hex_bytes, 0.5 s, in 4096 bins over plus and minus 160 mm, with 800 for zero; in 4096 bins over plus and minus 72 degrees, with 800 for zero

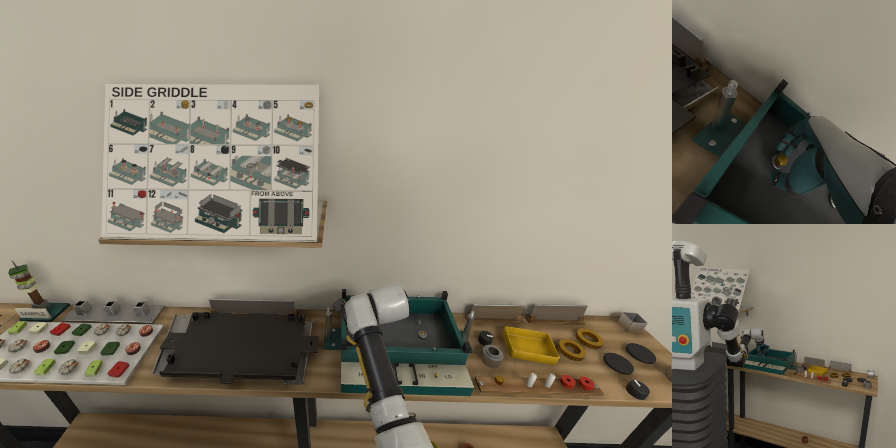R 94 637 563, -1 100 0, -1 0 100, 29, tips 14 24 124, 23 68 126, 6 68 125, -10 41 65, -22 39 60. Base. Head -13 28. Camera 680, 0 49 87, 100 0 0

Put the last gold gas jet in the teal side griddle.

7907D57048027F3801BB38068168008008008007FF7F47FD800800800800800800800800800800800
